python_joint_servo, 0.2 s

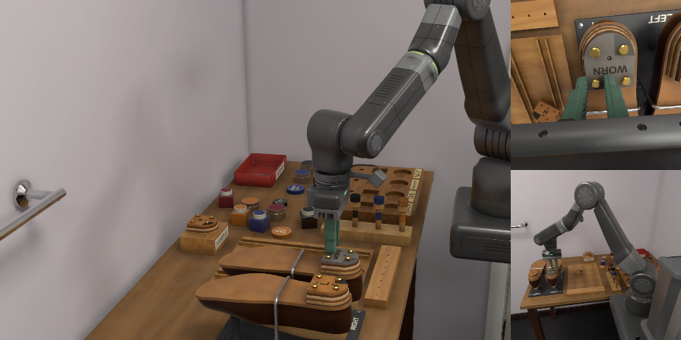R joints -61 43 77 0 60 62, 379 450 173, 0 0 -100, 0 100 0, 19. Torso joints 489. Base. Camera 128 1652 783, 30 -89 -35, -95 -30 -4
arm.servo_j([-1.073, 0.749, 1.336, -0.001, 1.050, 1.075])
arm.gripper.move(0.019)
torso.move(0.489)
base.move(0.000, 0.000, 0.000)

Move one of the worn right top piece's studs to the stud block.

arm.servo_j([-1.072, 0.754, 1.337, -0.002, 1.047, 1.075])
arm.gripper.move(0.000)
